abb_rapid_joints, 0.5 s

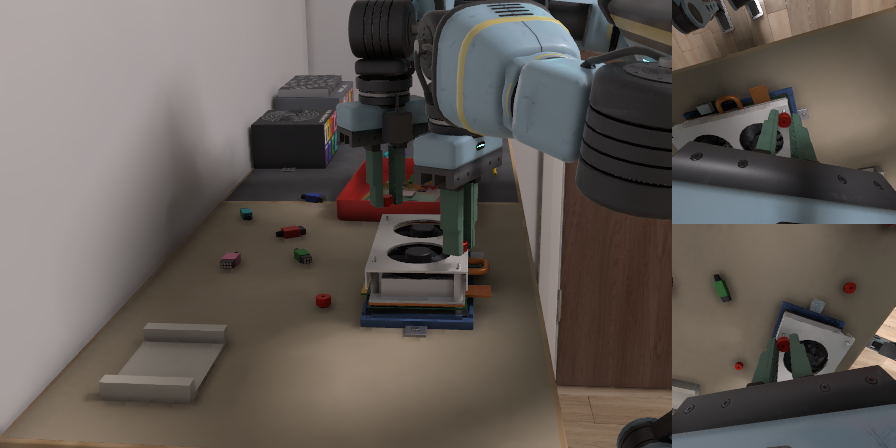R joints 130 12 -93 87 -82 90 -40, 516 -4 98, 0 0 -100, -91 -42 0, 16. L joints 123 44 -83 119 94 -96 42, 442 174 97, 0 0 -100, 56 83 0, 16. Torso joints 329. Base. Camera 537 1070 409, 4 -95 -31, -100 -3 -4
T_ROB_R: MoveAbsJ [130.1,12.0,-92.5,86.9,-82.4,89.7,-40.3], vmax, fine, tool0;
T_ROB_R: g_MoveTo 16.1;
T_ROB_L: MoveAbsJ [123.4,44.0,-83.1,119.2,94.4,-96.4,41.7], vmax, fine, tool0;
T_ROB_L: g_MoveTo 16.1;
Set_torso [328.7];
Set_base [0.0,0.0,0.0];

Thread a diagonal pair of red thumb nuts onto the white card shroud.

T_ROB_R: MoveAbsJ [128.5,12.0,-93.0,86.9,-83.9,88.9,-47.1], vmax, fine, tool0;
T_ROB_R: g_MoveTo 9.1;
T_ROB_L: MoveAbsJ [121.6,44.0,-83.8,119.2,92.3,-95.4,48.0], vmax, fine, tool0;
T_ROB_L: g_MoveTo 9.1;
